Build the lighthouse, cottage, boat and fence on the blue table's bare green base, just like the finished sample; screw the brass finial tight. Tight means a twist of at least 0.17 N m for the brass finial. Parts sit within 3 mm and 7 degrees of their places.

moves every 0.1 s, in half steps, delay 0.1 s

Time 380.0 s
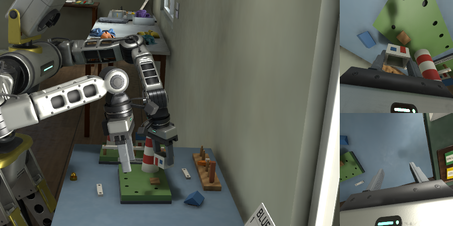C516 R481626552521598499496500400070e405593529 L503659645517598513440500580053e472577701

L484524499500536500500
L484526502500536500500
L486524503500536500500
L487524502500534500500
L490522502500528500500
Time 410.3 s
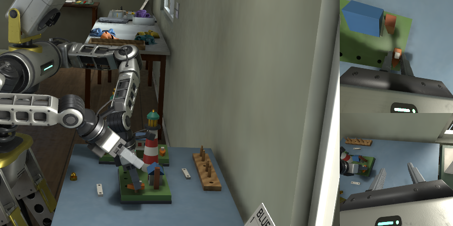C516 R485623554567565536547500412060e376585527 L484673625531595504513500401023e469584685

L500508500
hold
hold
hold
L500506500
L500512500
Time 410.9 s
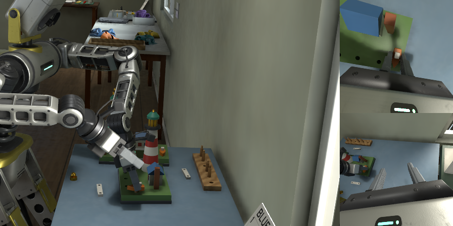C516 R485623554567565536547500412060e376585527 L484674625531595504513500401023e469585684

L501512499
L500510500e502514504
L500506500e503514508
Le502508504
hold
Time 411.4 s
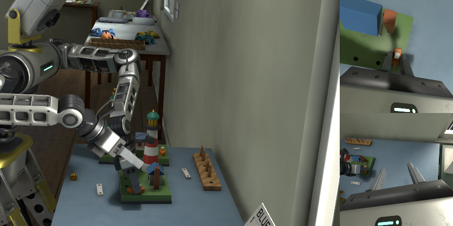C516 R485623554567565536547500412060e376586527 L485676625531595505513500401023e469587685

hold
L500504500499500501518
hold
hold
hold
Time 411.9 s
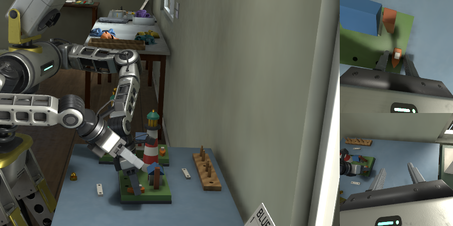C516 R485623554567565536547500412060e376586527 L484676625531595504513500401041e469588685

L500490500
L500472500
L501450501
L503432503500502500500
L513422510501504499500
